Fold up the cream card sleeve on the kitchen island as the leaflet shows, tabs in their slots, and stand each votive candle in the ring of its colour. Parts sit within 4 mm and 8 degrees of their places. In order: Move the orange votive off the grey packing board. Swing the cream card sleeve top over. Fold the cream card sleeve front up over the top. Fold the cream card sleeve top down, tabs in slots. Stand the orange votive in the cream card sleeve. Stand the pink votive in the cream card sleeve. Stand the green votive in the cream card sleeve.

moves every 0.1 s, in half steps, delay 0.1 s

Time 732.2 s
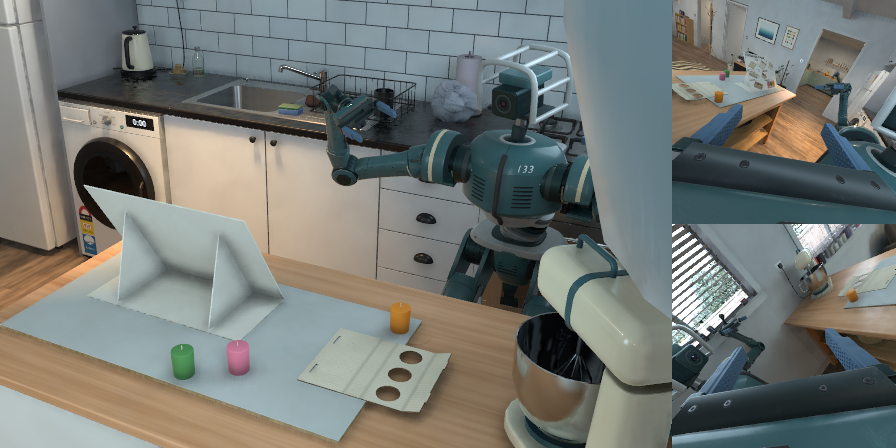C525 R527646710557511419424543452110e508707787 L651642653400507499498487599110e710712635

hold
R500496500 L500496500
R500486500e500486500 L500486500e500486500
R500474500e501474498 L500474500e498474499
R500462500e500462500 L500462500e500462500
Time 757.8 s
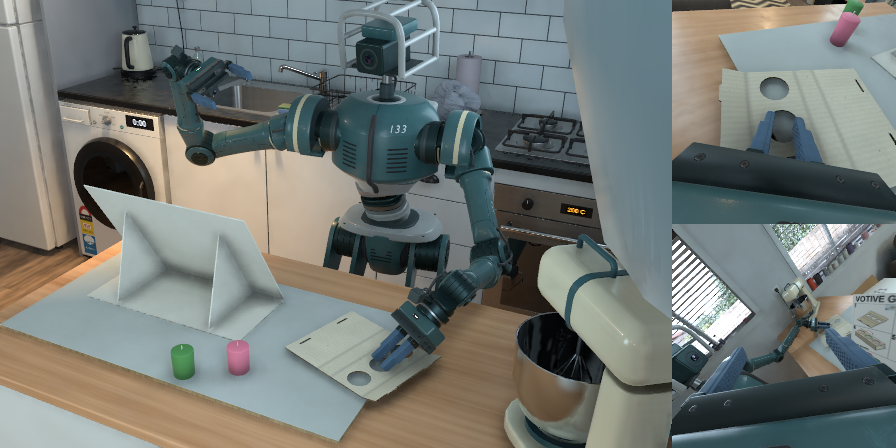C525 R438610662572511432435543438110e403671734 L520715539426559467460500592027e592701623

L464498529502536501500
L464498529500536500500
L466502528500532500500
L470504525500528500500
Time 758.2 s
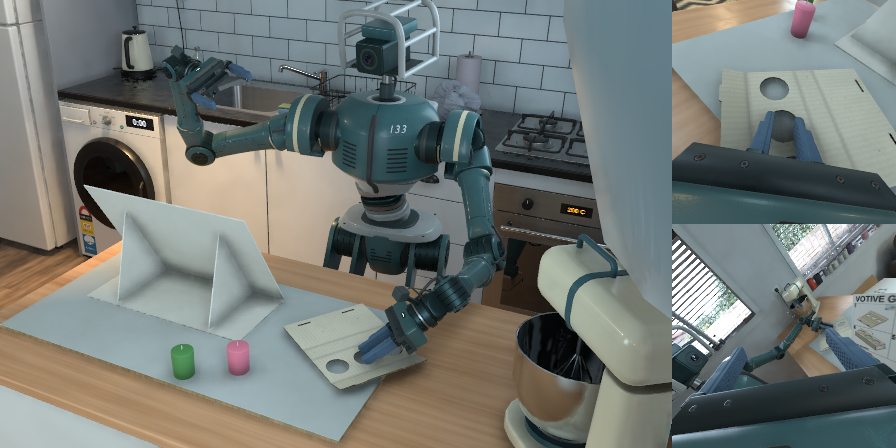C525 R438610662572511432435543438110e403671734 L512715545420559489486500599027e587697619

L479504518500522500500
L485504512500514500500
hold
L497502503500502500500
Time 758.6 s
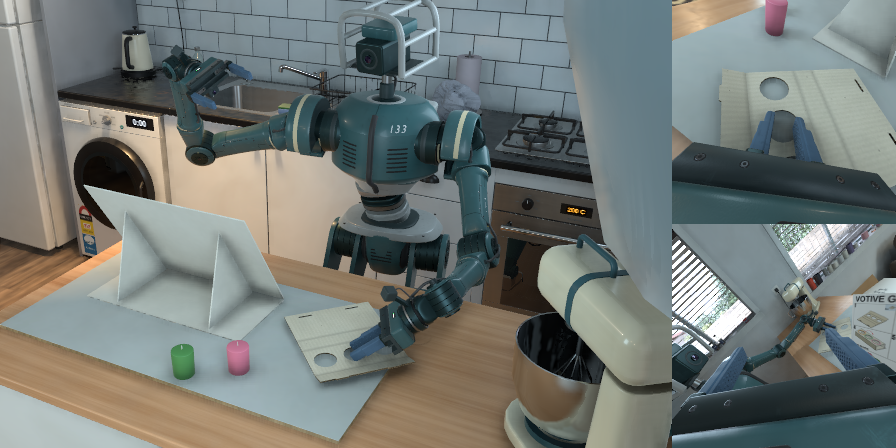C525 R438610662572511432435543438110e403671734 L508716549419559500500500600027e582693617

hold
hold
L500502500502500501490
hold
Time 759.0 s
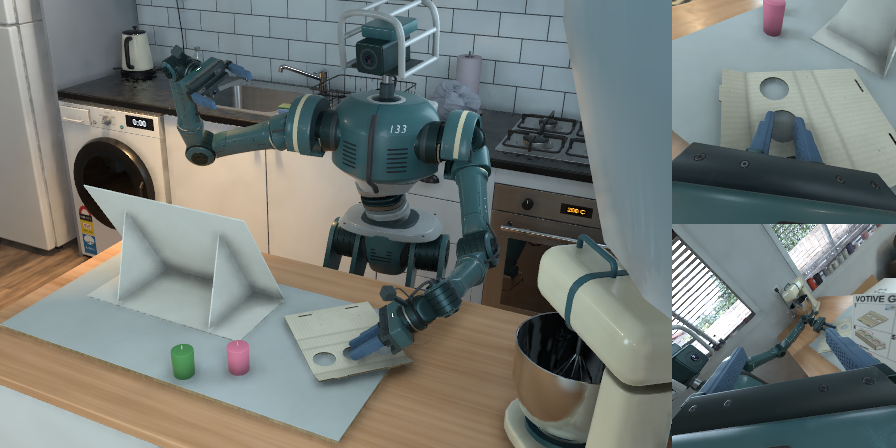C525 R438610662572511432435543438110e403671734 L507716549419559501501500600027e582693617

L500502500500500500500
hold
R501500498500500500495
R509510493501500503500 L501486498
R520524486502498507489 L501466498
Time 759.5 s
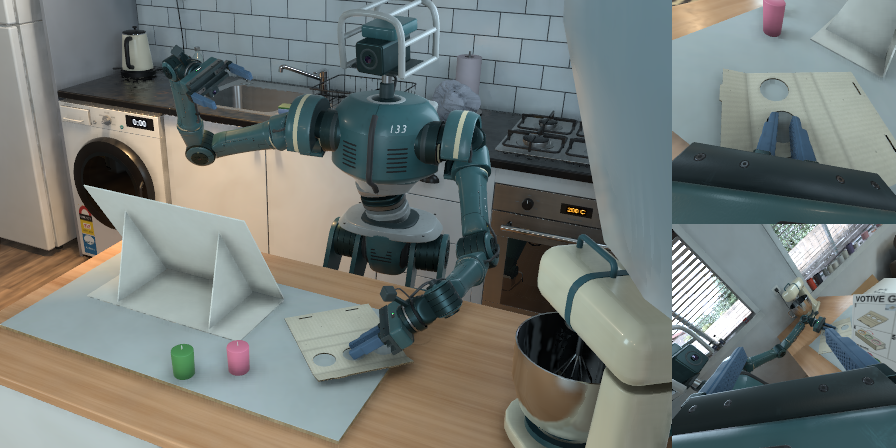C525 R438610662572511432435543438106e403671734 L507716549419558501501500600017e582693617

R534540476505496510500 L503454499506494500500
R546552468508496513488 L505458498517486500500e499494496
R552560461507496515500 L508470495526478499500
R554564458505496515488 L510482495534472500500
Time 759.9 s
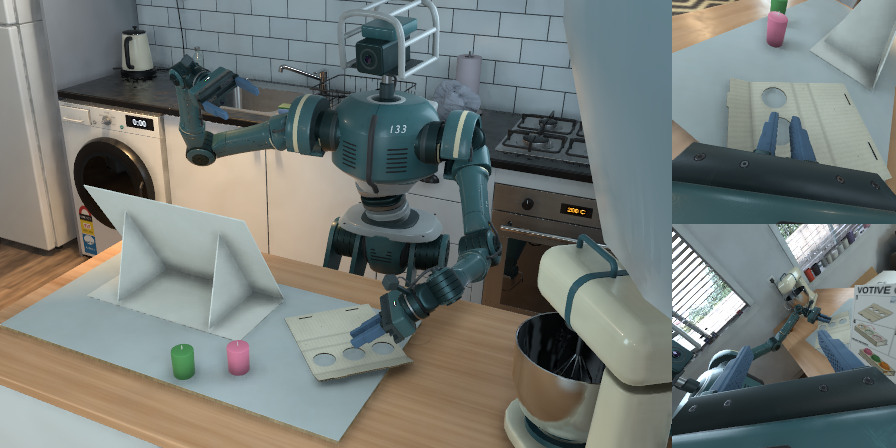C525 R445618657573519434433540438086e403671735 L508708549419559500496494600017e583691616

R551564453505498515500 L513488494540466500500
R551564448505500517491 L513490494542464500503
R546562442502502513500 L515490493544462501500
R541560438500504511493e493490466 L517492493545462499500
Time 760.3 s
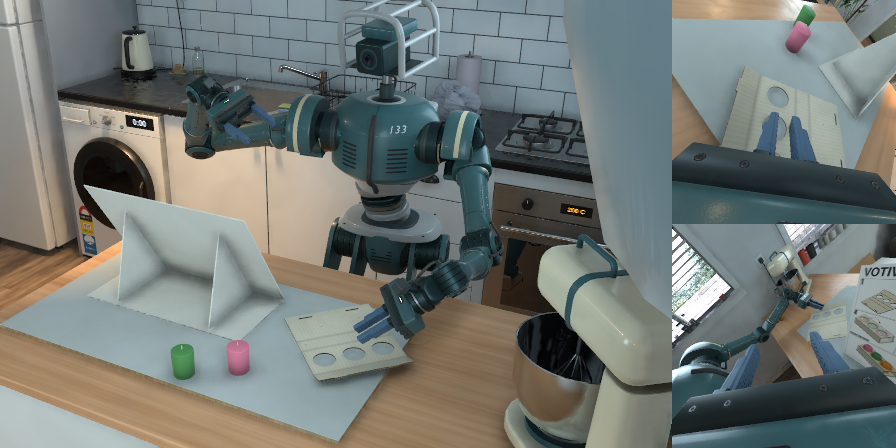C525 R456632646571530436430535438067e401665736 L511704547419559498472466590020e584691615

R538558435498506510500 L515494493543462499500
R540556431498506510493 L513494492542462500500
R540556430498506510500 L515494493544462501500
R539556429497506509493 L515494493544462501503
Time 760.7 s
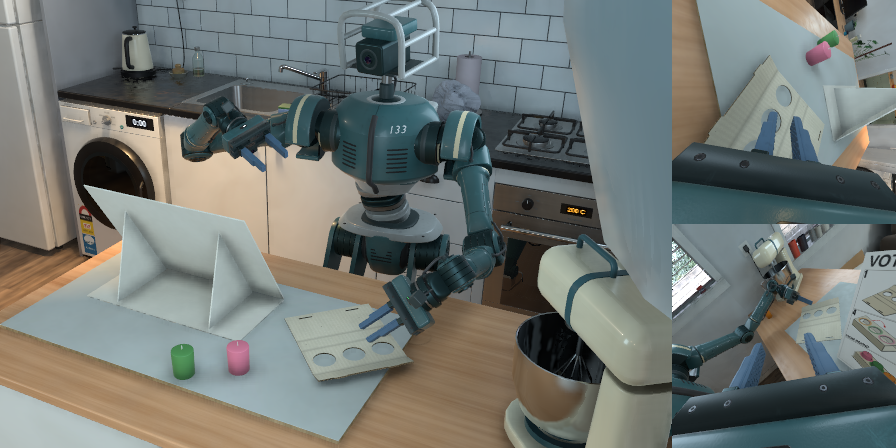C525 R465645632566535434425529440053e400667725 L514702546420560494450440562020e585691615

R536556430497508509500 L515496493542462500500e497502501
R538558431498508510493 L515496495542462500500
R539558433498506510500 L515498495542462500500
R539560433498506510492 L515498493544460501500
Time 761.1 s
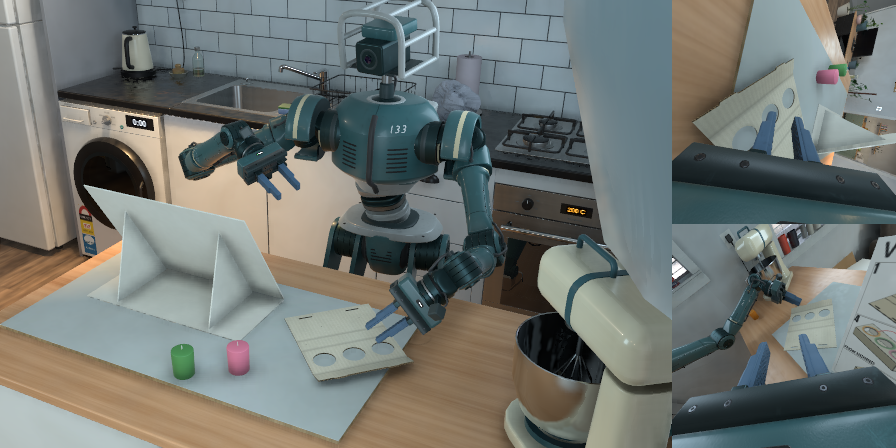C525 R474658617561539431421522443039e404675709 L517701544422562492438425522023e586691616

R540562438498506510500 L515498493544460501500
R543566441500506511493 L515498493542460502500
R545568446502506513500 L517498493542460502503
R546570449502504513492 L517502495542460500500
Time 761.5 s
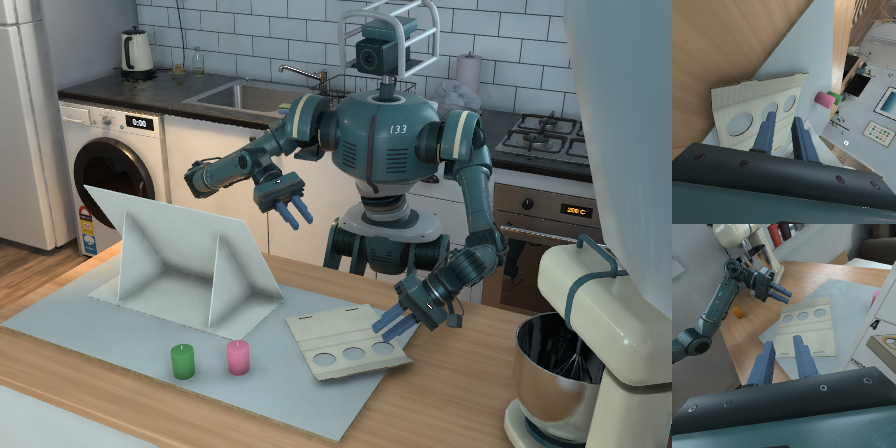C525 R482672603555543428417516446024e410682695 L521701543424564489439424478023e586691616

R547572453502504513500 L515502495542462500500
R545574457504504512493 L515502495542462502500e492498499
R546574461504504512500 L517502495542460502500e492500499
R546574466503502514500 L517504495542460502500
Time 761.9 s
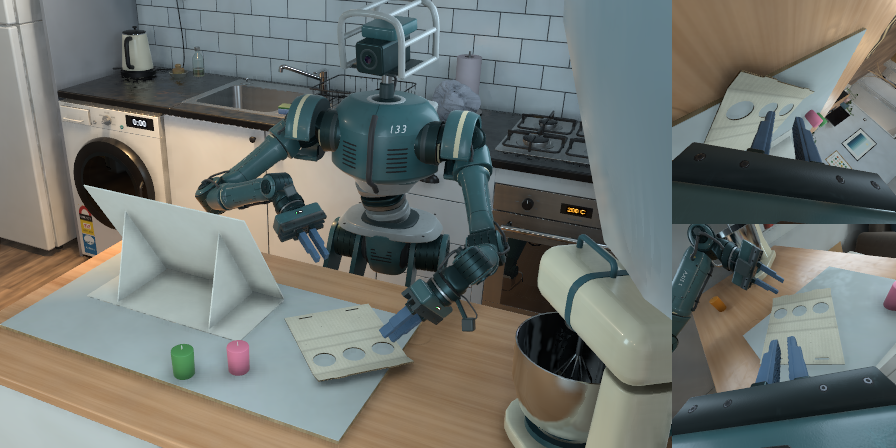C525 R493687593548550428415508448008e420689684 L525701542426567488453437439026e586691615

R545566470504502512500 L517504495542460502500
R539558474503502510492 L515504495542458502500
R528544480502502507500 L515504495542458502500
R517528487502500507500 L517506495542460502500
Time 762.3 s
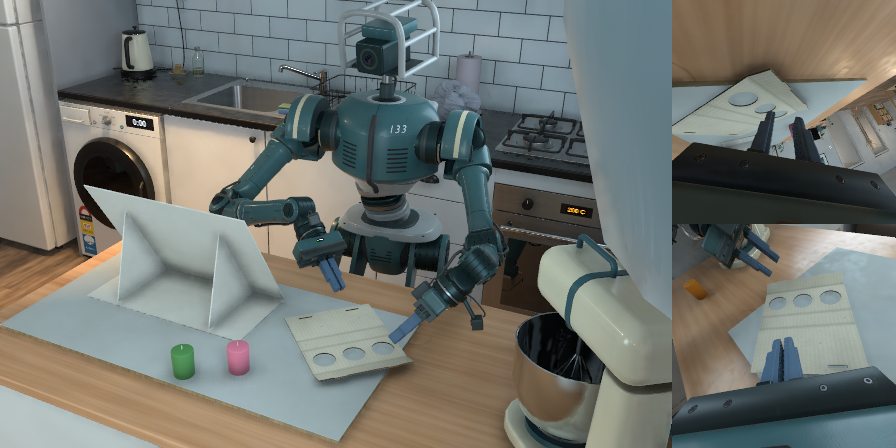C525 R501701586543555429414503450004e430694677 L528702541428569488474457414026e586691615

R508514495 L517506495542460502500
L515508493542460502500
R500502500 L513506494537462503500
L512506496533466501500
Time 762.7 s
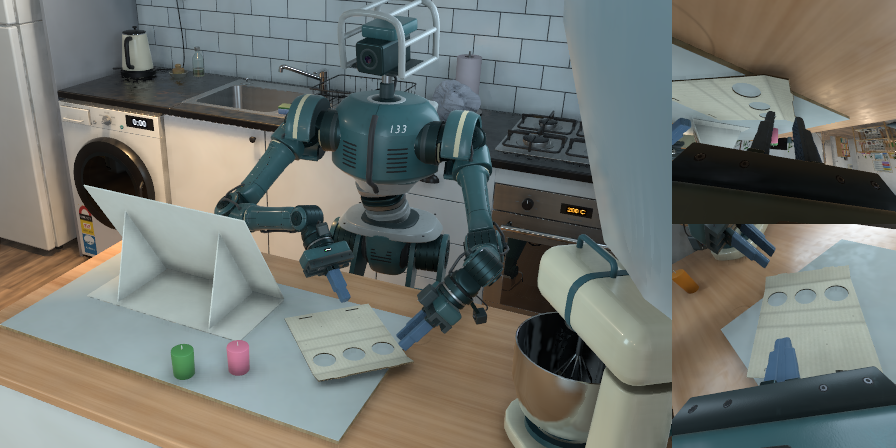C525 R505706584541558429414500450000e432695675 L532704539431572488507491401026e585690615

L511508498527472501500e492500499
L509506499521478501500
L504504499515484501500
L503502499511490500500
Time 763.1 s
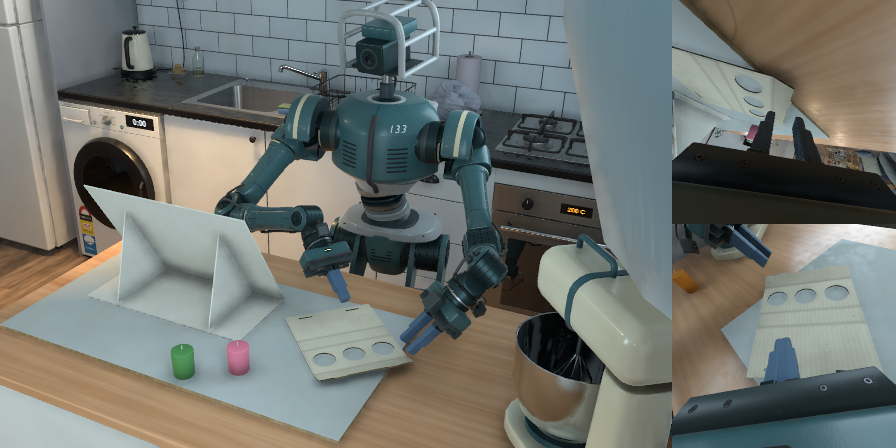C525 R505706584541558429414500450000e432695676 L534705538433573489529513405026e584689614

hold
hold
R500518500500502500500 L500516500
R499536502500504500500 L497532501499500502500
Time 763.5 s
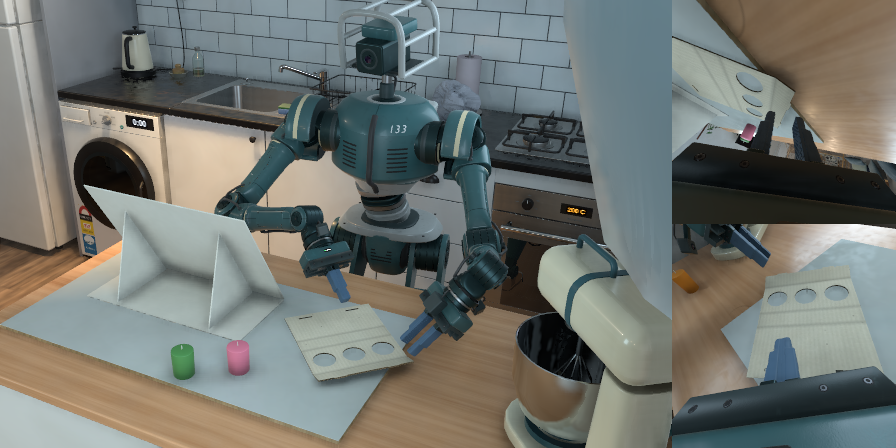C525 R505706584541558429414500450000e432695676 L534705538433574490534517407026e584689614

R499538502500504500500 L497536503
R500532500 L497528503
R500526500498502499500 L496522505
R500524500 L497516509
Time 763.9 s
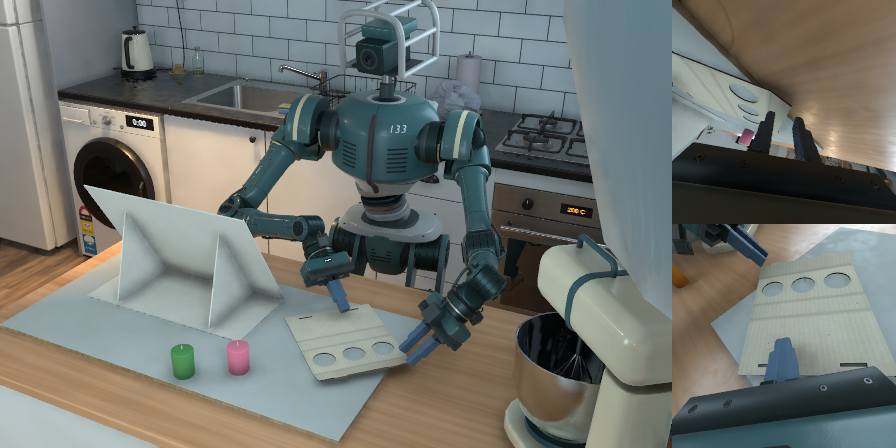C525 R504714584539558428412500452000e434699678 L534712539432573489533517407026e584692616

R500522500 L495506513
R497530501 L495498515498500499500
L493490512496500499500
L493488514497500497500
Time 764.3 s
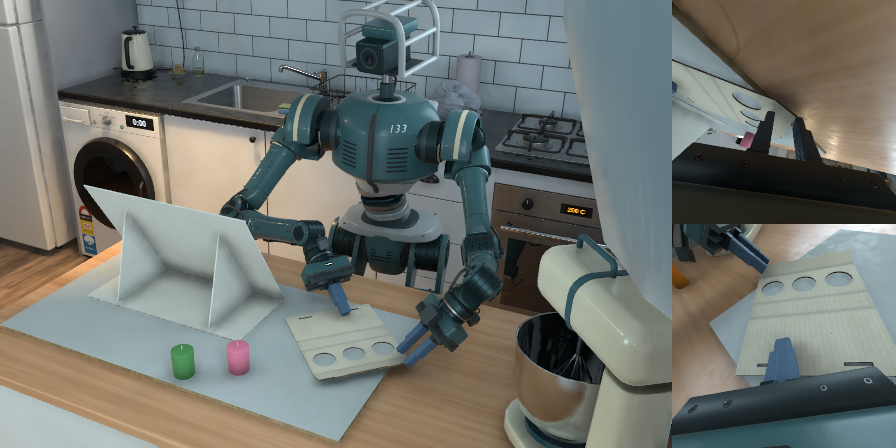C525 R505715584540555426412500452000e434700680 L533713541433573489534517407027e584695618

L492488516495502496500
L491488520492502497500
L489492526491502497500
L487494531489502494500
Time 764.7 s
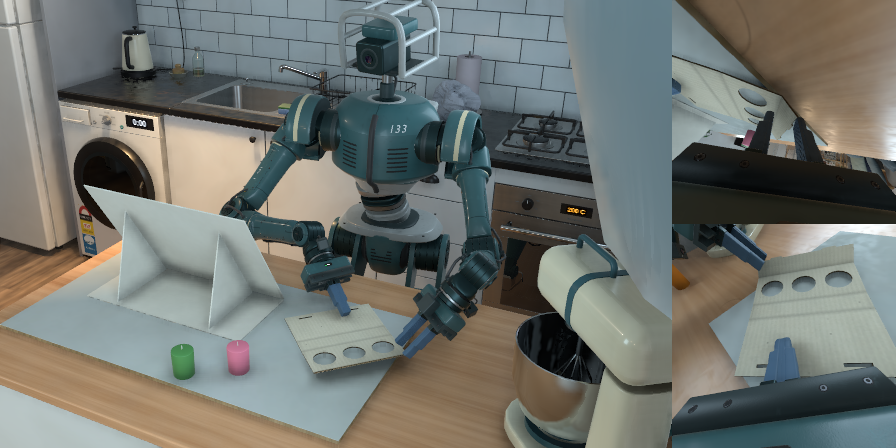C525 R505715584540554426412499452000e434701680 L532709543434573483535509407029e586698620

L483502536491502495509
L483512536495504496500e496528524
L483518534
L485522529502502501490
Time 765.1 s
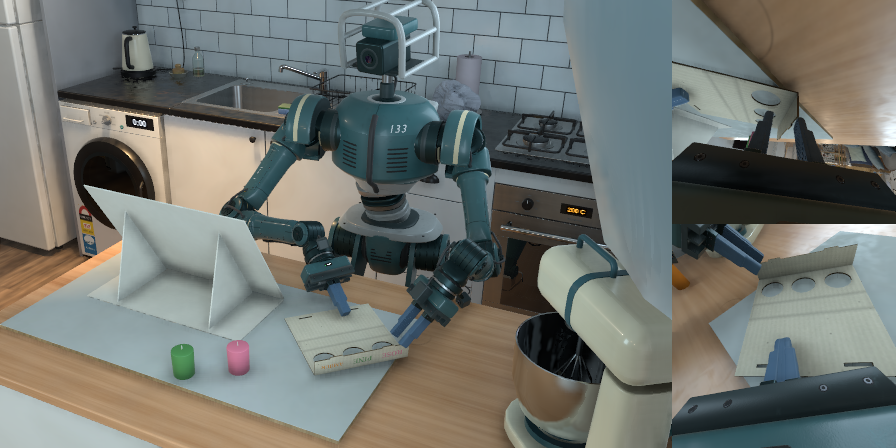C525 R505715584540554426412499452000e434701680 L530708549437574476535499406030e587704625

L495524507504502499492
L505520485504502499491
L510520474
L511522474504500499489
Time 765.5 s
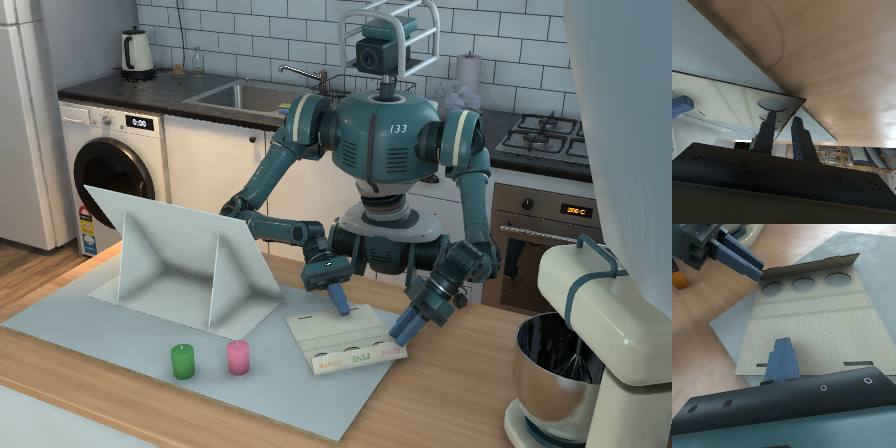C525 R505715584540554426412499452000e434701680 L530710551437574476534498406022e587705627

L509524480
L507522486
L505514491
hold
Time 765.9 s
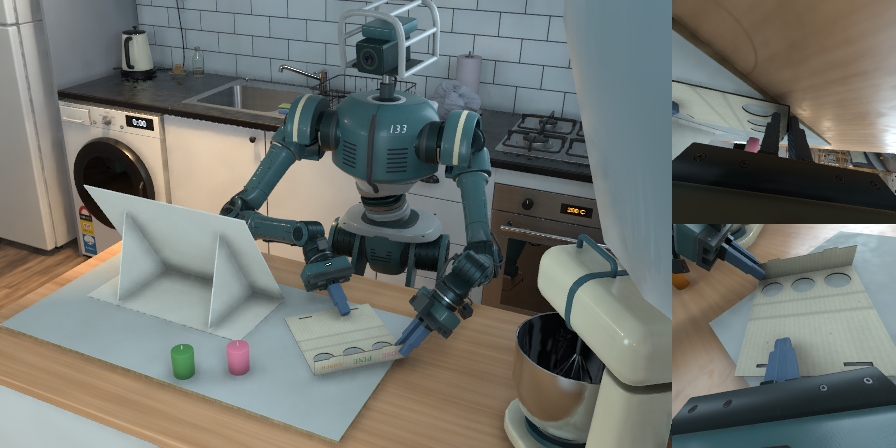C525 R505715584540554426412499452000e434701680 L532714547437574477534500406012e587704625

hold
L498502499500500500488
hold
hold
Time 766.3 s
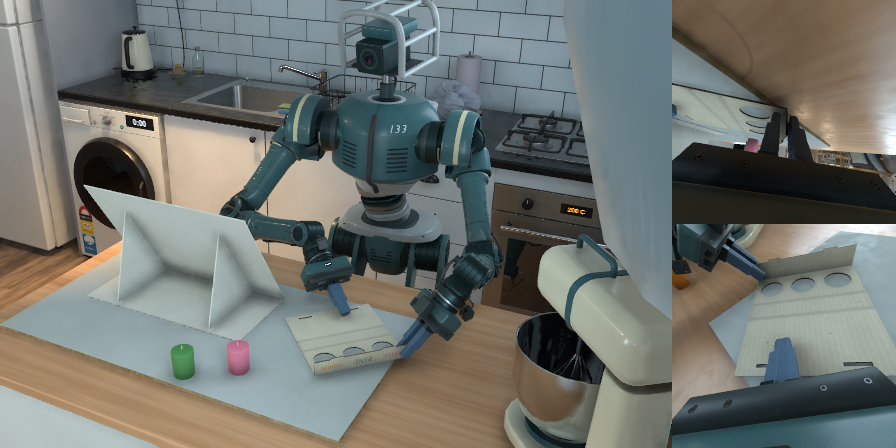C525 R505715584540554426412499452000e434701680 L532714546437574477534500406011e587704625

hold
hold
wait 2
R497532501 L501496498494500500500
R497534501 L500488500485502499500
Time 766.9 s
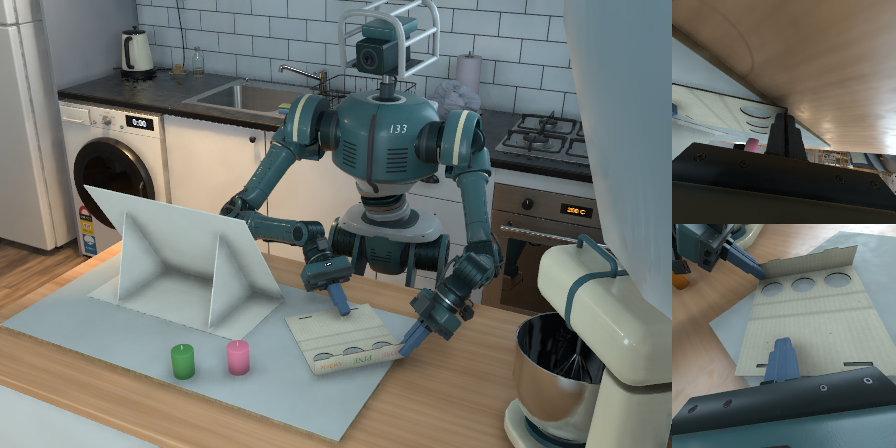C525 R505715584540554426412499452000e434701680 L532714546437574477534500406002e587704625

L499478502475502499500
L498470506468502501500
L497466508465502502500
L497466509465504502500
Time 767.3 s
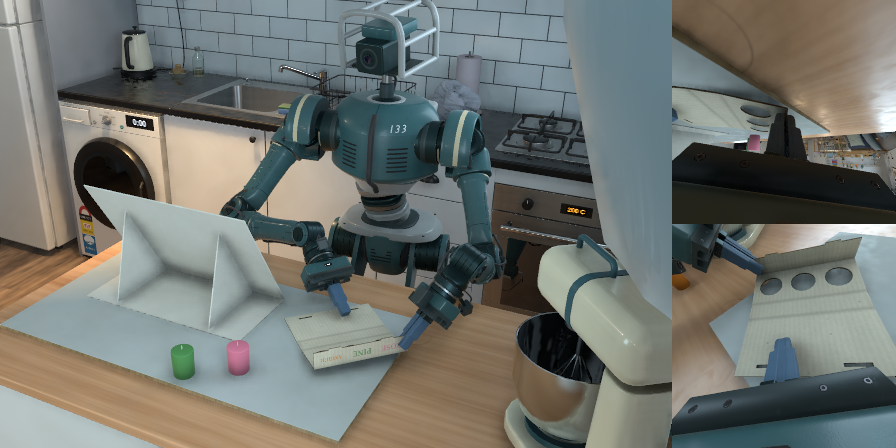C525 R505715584540553426412499452000e434701680 L532710547438570465534483407003e589707629

L495466513463506502500
L495466515463506502500
L493466519463506502500
L493468521463508502500
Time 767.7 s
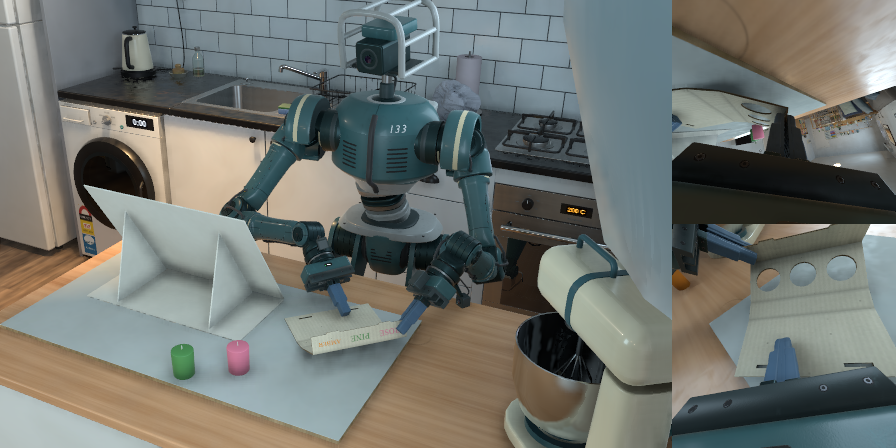C525 R505715584540553426412499452000e434701680 L531702550437558449531458415003e593712635

L492470523464510500500
L490472526464510500500
L490474528464512500500
L489478530467516503500
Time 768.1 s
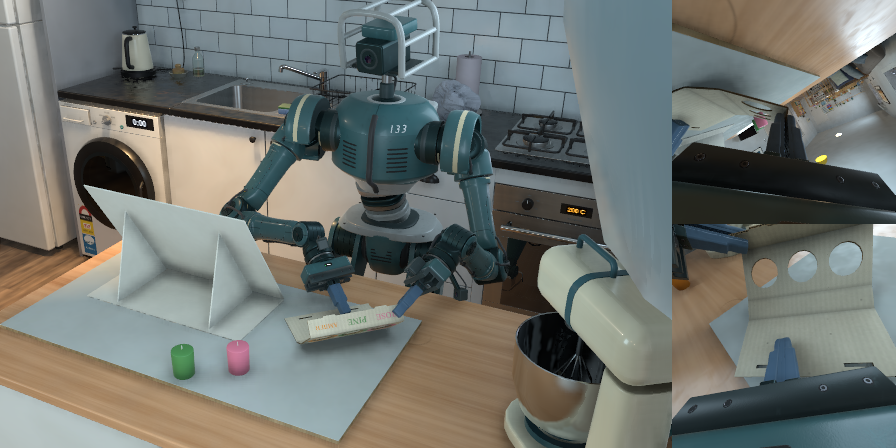C525 R505715584540553426412499452000e434701680 L529696555435545439527439426003e596716642

L489482530468520506500
L489484530470522506500
L488488532470524506500
L488490534471526504500
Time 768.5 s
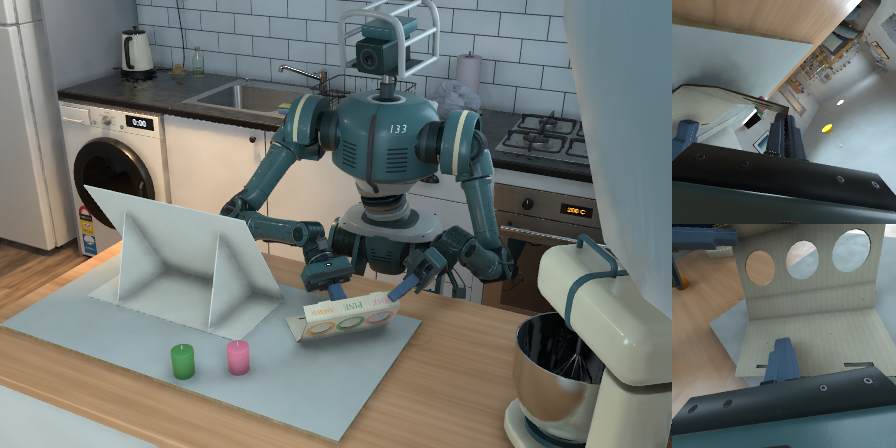C525 R505715584540553426412499452000e434701680 L527691561428527436522422442003e601719648

R495534502 L488494534473526503500
L486498533473526503500
L486502533473528503500
L486504533474528501500
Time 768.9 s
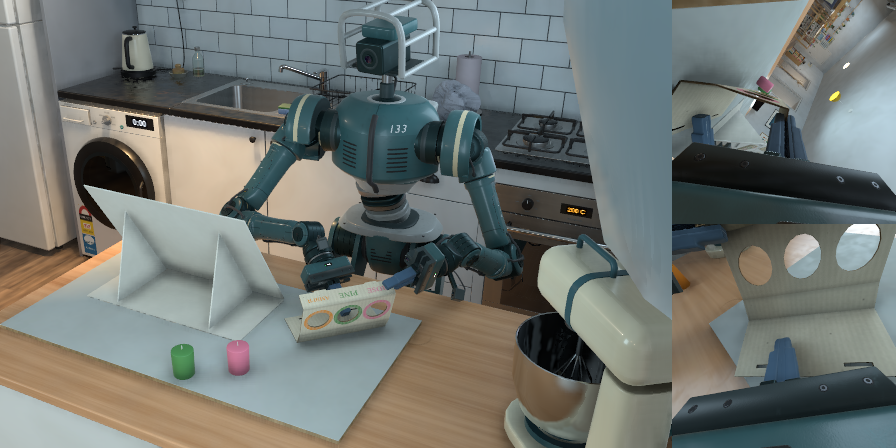C525 R505715584540553426412499452000e434701680 L524688568416510446515410460003e608718652

L485508535474528497500
L485510535475528497500
L486514533476530496500
L486518533477530494500
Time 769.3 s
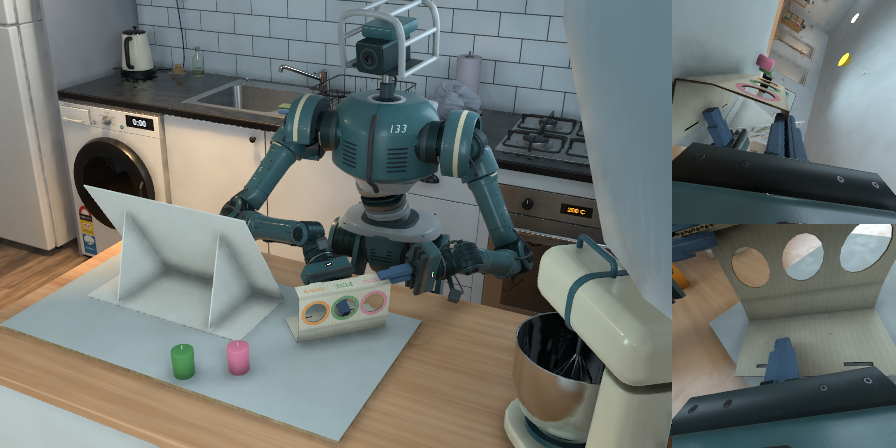C525 R505715584540553426412499452000e434701680 L521687576408500461510403478003e613716653

L487522531477530492500
L487524531477530492500
L487528529480530491500
L488532528481530489500
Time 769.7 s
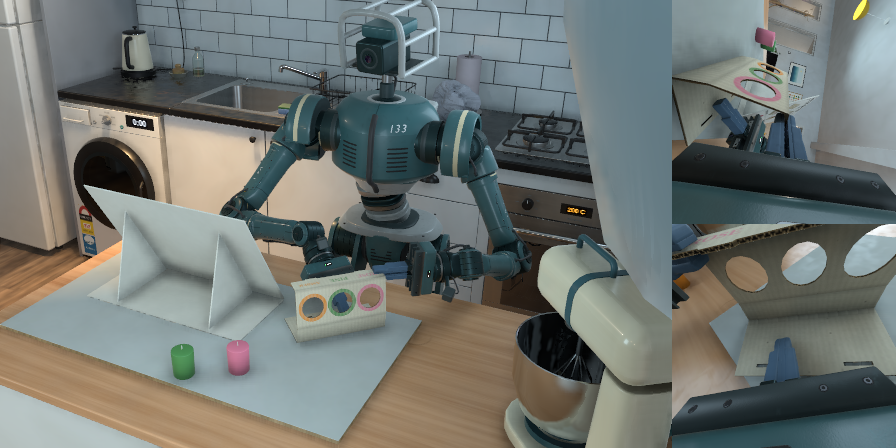C525 R505715584540553426412499452000e434701680 L519688583402498480503400498003e612716652

L489536524479530486500
L490538522480528484500e490494480
L490542516484522486500
L492544510488518487500
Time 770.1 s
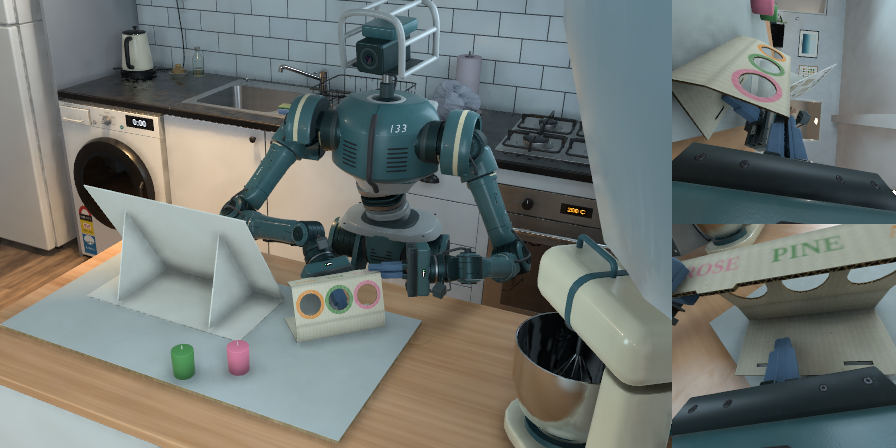C525 R505715584540553426412499452000e434701680 L517690590400504500497401516003e611715648

L494546504491510488500
L494546500495502490500
L495536496498500493500
L496520494499502497500
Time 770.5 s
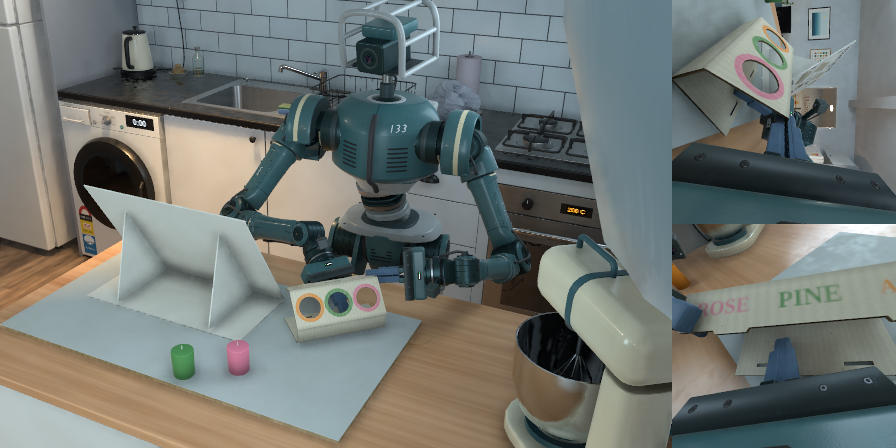C525 R505715584540553426412499452000e434701680 L516696593401510507492404527002e611715648

L496512494499502497500
L495508496
L494506498501500498500
L494504498499500497500
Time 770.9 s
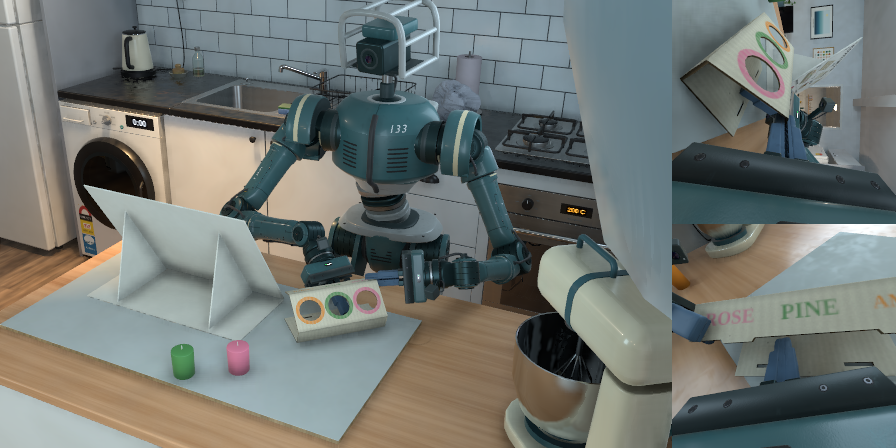C525 R505715584540553426412499452000e434701680 L516698593401512507491405529002e611715648

L494502498
L494500500496500499500
L493498502496500499500
L494498500496500499500
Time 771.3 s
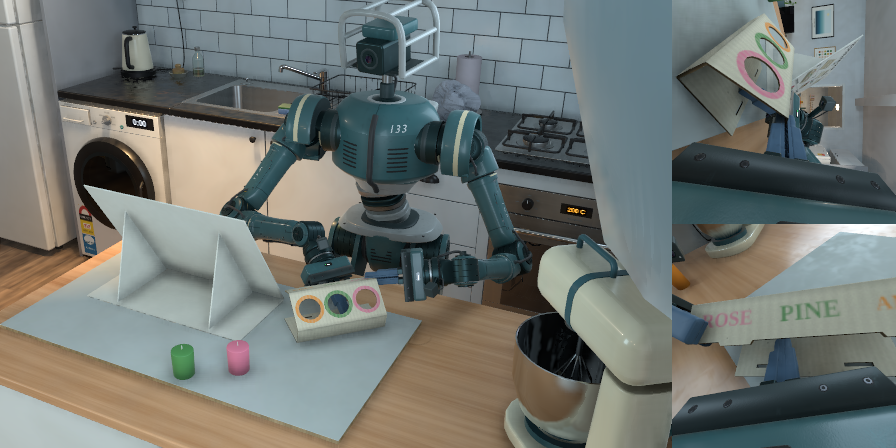C525 R505715584540553426412499452000e434701680 L515698594401513507489405531002e612715648

L494500498
hold
hold
R497514503
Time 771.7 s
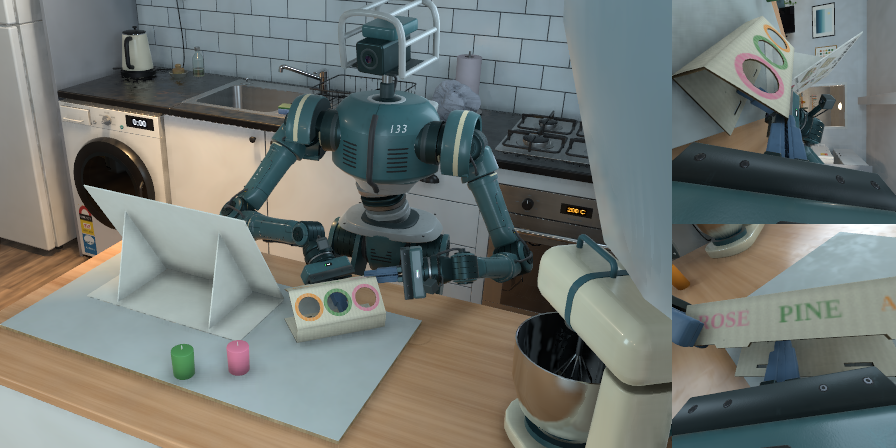C525 R505715584540553426412499452000e434701680 L515697595401514506489406532002e612714648

R496494505
R482480519
R469468538504498501500
R476456555512494502500
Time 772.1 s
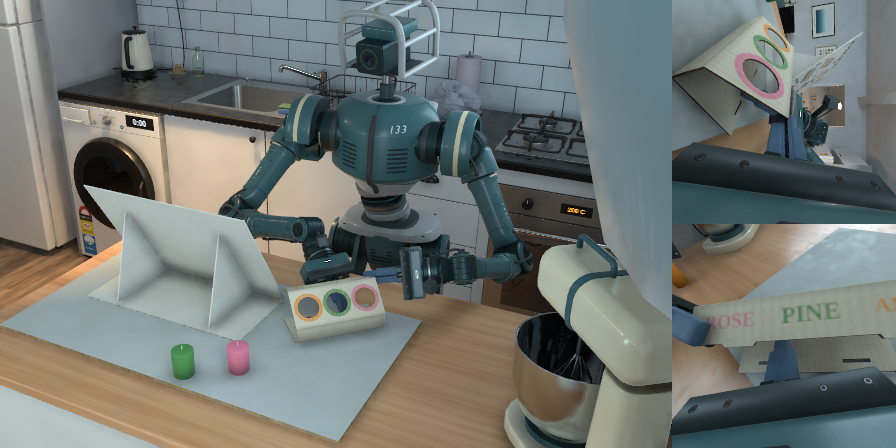C525 R504714585539556427412500452000e433700680 L515697594401514506489406532002e612714648

R493442559520492503500e464456493
R517434547526488505500e486444461
R535432526530486506500
R540438483523490513500
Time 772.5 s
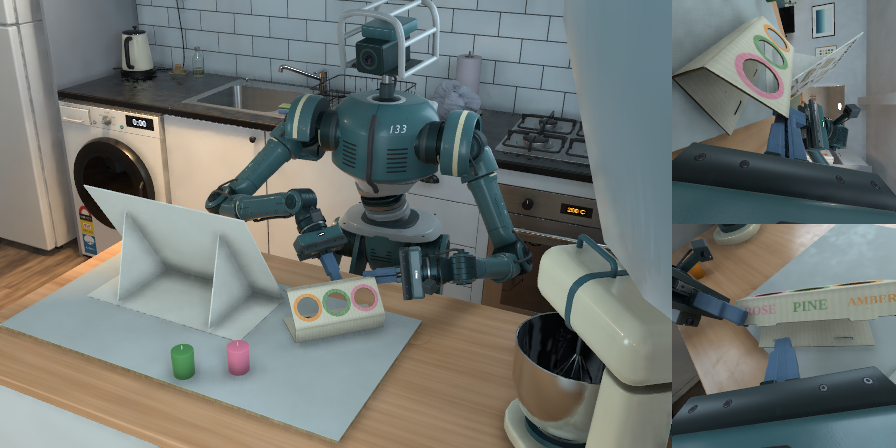C525 R502701597542566438415504448000e426691678 L514697594401514506489406532002e612714648

R534448440515496518500
R527464414508498518500
R518476404507496517500
R507494405507488515500
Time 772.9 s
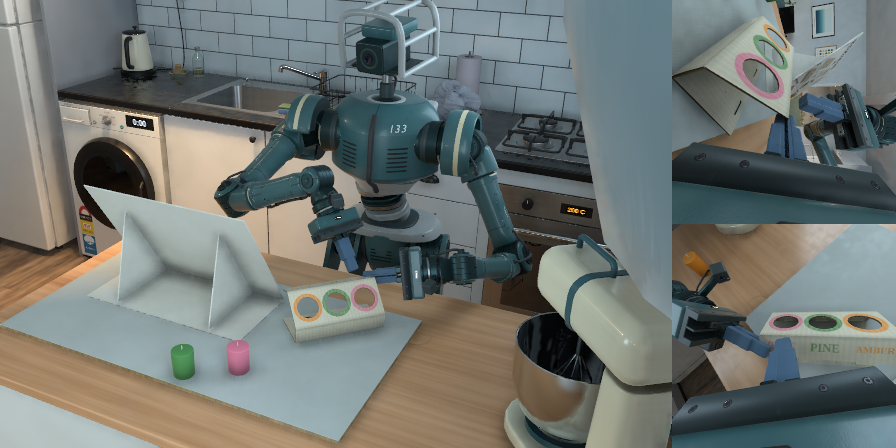C525 R509690587536578449417502445000e437678660 L514697594401514506489406532002e612714648

R499512408510482512500
R494532423512482509500
R493544444509484505500
R494544468505490504500
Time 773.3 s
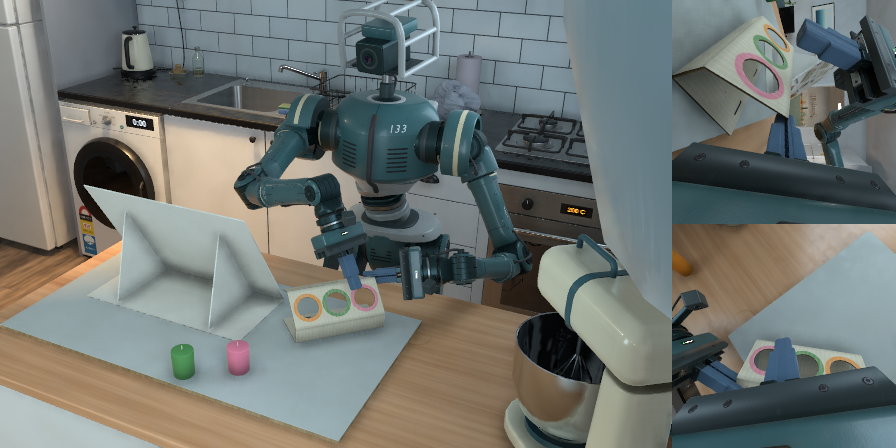C525 R510692568533585460424500436000e451667650 L514697594401514506489406532002e612714648

R498538489
R498522499
hold
R498502499
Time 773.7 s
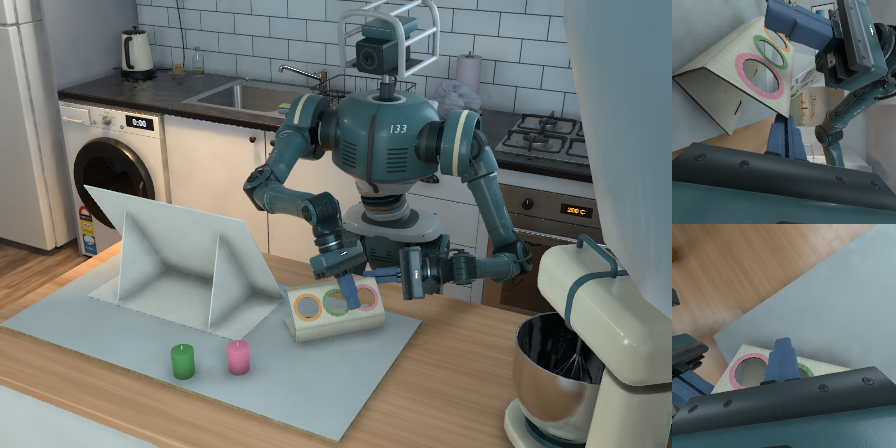C525 R509699564534587463427500432000e456668649 L515697594401514506489406532002e612714648

hold
hold
hold
R494510504
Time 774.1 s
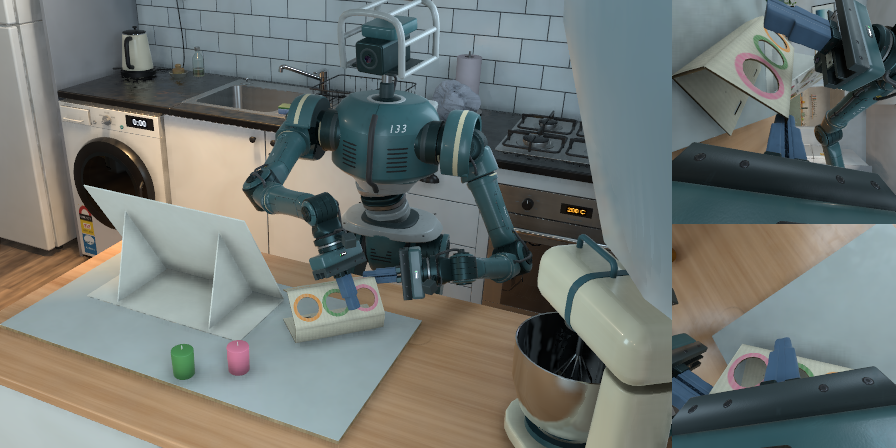C525 R509699564534587463426500432000e455668649 L515697594401514506489406532002e612714648

R490520509
R487524512
R489522513 L500502500499500497500
R493514508 L499504502492500497500
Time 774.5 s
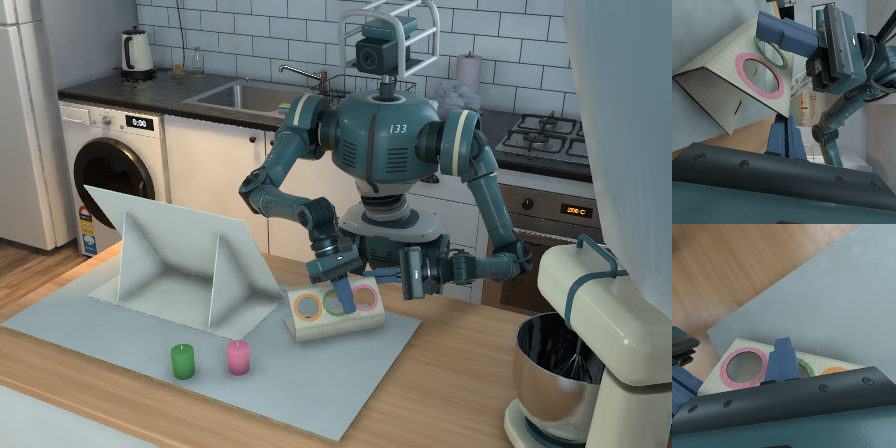C525 R507703566534587463426500432000e453671650 L515697594401514506489406532002e612714648

R496506505 L499508502485500495500
R497502503 L499512504477500492500
R499504504 L499514504472500490500
R499504504 L499516504470500489500
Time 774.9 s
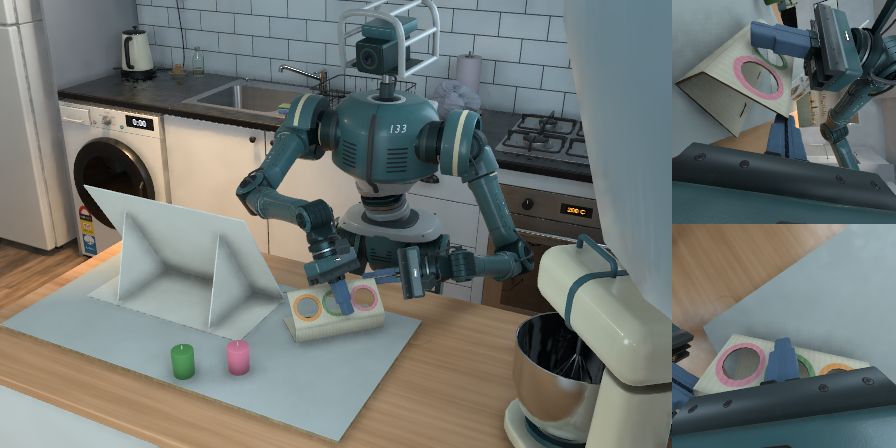C525 R506704567534587463426500432000e451672652 L514699595402519504484412545002e613714648

R499504504 L499516504470500489500
R499506504 L499516502470500489500
R499506504 L500516500469500487500
R499508504 L500516500469500487500
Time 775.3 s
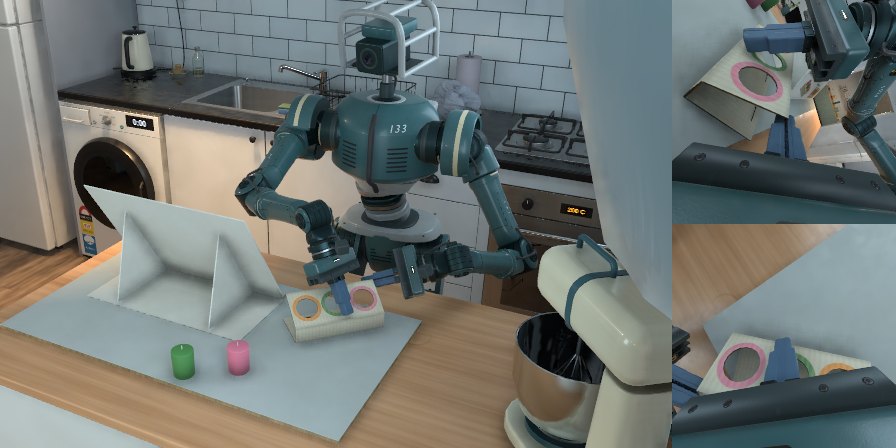C525 R505705568534586463426500432000e450673652 L514702596404528498478426564002e615713648

R498510506 L500516500468502488500
L500516500468502488500e505502504
R499512504 L501516498469500487500e504502506
R499514504 L501516496469500487500
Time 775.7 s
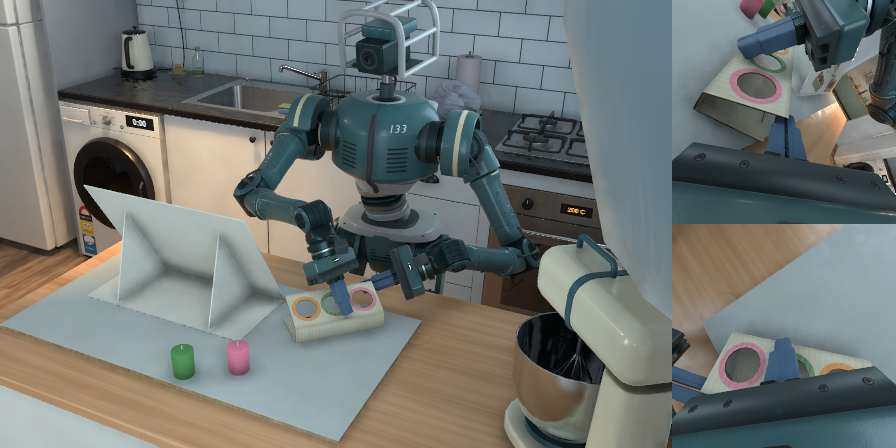C525 R505705569534586462426499432000e449674653 L514705596407535491472446580002e617713649

R499516504 L501516496469500487500
R499518502 L502516494469500487500
R499520502 L502516494469500487500
R499520502 L502514494471500487500
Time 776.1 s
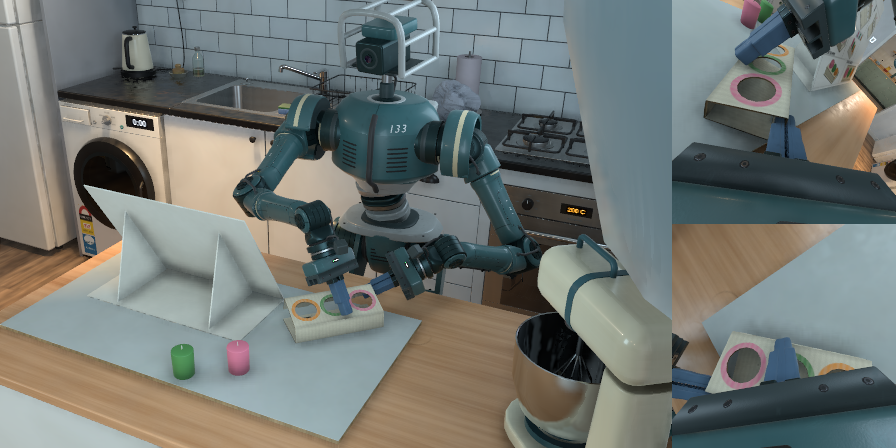C525 R505706569534586462426499432000e448674653 L514709596410539481468470590002e618713651

R499522502 L503514492474500489500
R500524500 L503512492478500490500
L502512494482500491500
R501526498 L502512494486500493500
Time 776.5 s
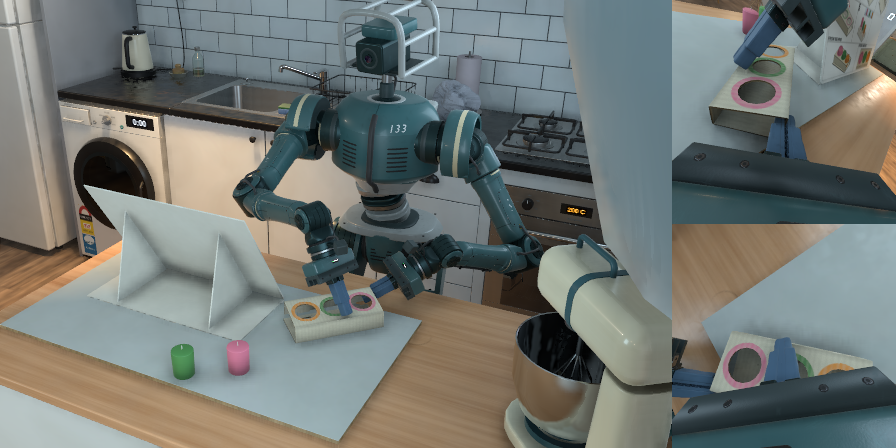C525 R505706569534586462426499432000e448675653 L514711595413541473467490594002e619712652

L502512494488500493500
R501526498 L502508494491500495500
L501504496
L501502496499500497500
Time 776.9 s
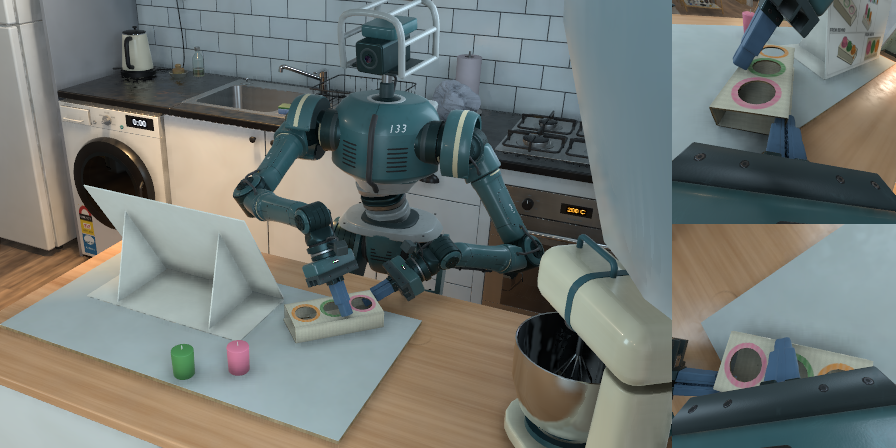C525 R505706569534586462426499432000e449675653 L514713594414541470467499594002e620713653

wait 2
L501506498499500497500
L501510498
L501510498499500497500
L501508498
